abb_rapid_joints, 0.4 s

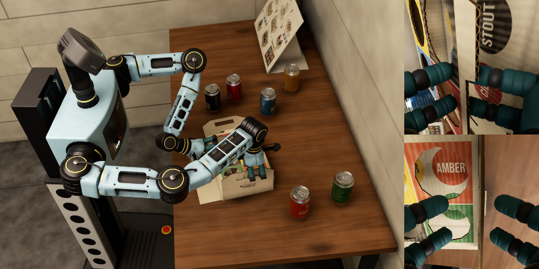R joints 80 4 -76 55 -103 94 -58, 563 -11 115, -2 4 -100, 29 -96 -4, 38, tips 19 -27 112, 19 27 112, -19 26 111, -19 -27 112. L joints 90 20 -132 128 -157 100 -40, 426 125 44, 79 23 -56, -54 -15 -83, 7, tips 19 0 105, 19 -22 108, -19 -22 108, -19 0 105. Torso joints 632. Base. Camera 616 -998 1353, -15 68 -72, 99 11 -9
T_ROB_R: MoveAbsJ [80.1,4.2,-76.1,54.6,-103.4,93.6,-58.2], vmax, fine, tool0;
T_ROB_R: g_MoveTo 38.2;
T_ROB_R: Set_thumb [18.6,-27.2,111.7];
T_ROB_R: Set_index [18.6,27.3,111.6];
T_ROB_R: Set_middle [-18.6,25.6,110.5];
T_ROB_R: Set_ring [-18.6,-27.4,111.7];
T_ROB_L: MoveAbsJ [90.2,20.1,-132.1,127.6,-157.4,99.7,-39.9], vmax, fine, tool0;
T_ROB_L: g_MoveTo 6.6;
T_ROB_L: Set_thumb [18.6,0.4,105.5];
T_ROB_L: Set_index [18.6,-22.4,107.9];
T_ROB_L: Set_middle [-18.6,-21.8,108.0];
T_ROB_L: Set_ring [-18.6,0.4,105.5];
Set_torso [631.6];
Set_base [0.0,0.0,0.0];

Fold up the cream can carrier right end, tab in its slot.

T_ROB_R: MoveAbsJ [81.2,2.2,-78.5,52.3,-105.4,94.5,-58.7], vmax, fine, tool0;
T_ROB_R: g_MoveTo 28.7;
T_ROB_R: Set_thumb [18.6,-21.8,109.1];
T_ROB_R: Set_index [18.6,22.3,109.2];
T_ROB_R: Set_middle [-18.6,18.9,109.4];
T_ROB_R: Set_ring [-18.6,-22.4,109.3];
T_ROB_L: MoveAbsJ [90.9,21.9,-129.5,131.0,-153.2,98.4,-40.5], vmax, fine, tool0;
T_ROB_L: g_MoveTo 50.3;
T_ROB_L: Set_thumb [18.6,27.2,110.7];
T_ROB_L: Set_index [18.6,-39.2,124.6];
T_ROB_L: Set_middle [-18.6,-40.2,123.8];
T_ROB_L: Set_ring [-18.6,28.2,111.7];
Set_base [-0.1,0.1,0.0];
